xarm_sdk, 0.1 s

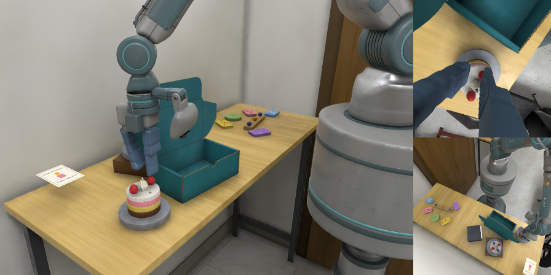R 320 480 107, -5 -2 -100, -93 -37 5, 20. Camera -242 799 434, 70 -61 -37, -65 -76 1
arm.set_servo_cartesian([320.1, 479.6, 107.4, 177.0, 0.1, -68.1])
arm.set_gripper_position(190)

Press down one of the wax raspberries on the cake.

arm.set_servo_cartesian([319.6, 478.9, 102.9, 177.1, 0.2, -68.1])
